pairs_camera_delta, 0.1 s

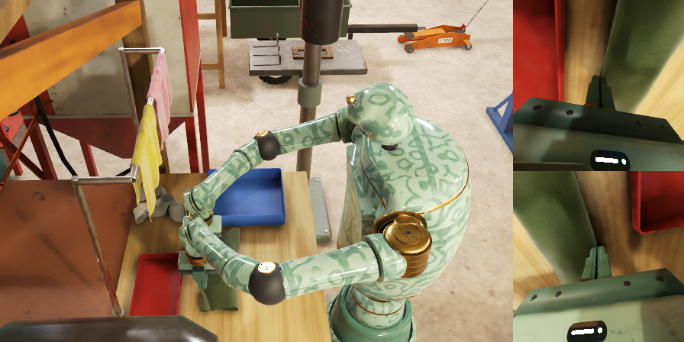R -157 234 1551, 1 74 67, -100 1 0, 2. L -155 321 1452, 1 74 67, 100 -1 0, 2. Base. Camera 1235, 0 -75 -66

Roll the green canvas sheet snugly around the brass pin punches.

R: position x=+2 y=+4 z=+4 rotation rx=+0.1 ry=+0.0 rz=+0.0 grip=-2 | L: position x=+2 y=+6 z=+4 rotation rx=-0.1 ry=-0.1 rz=+0.0 grip=-1 | base forward=+0 left=+0 turn_left=+0.0
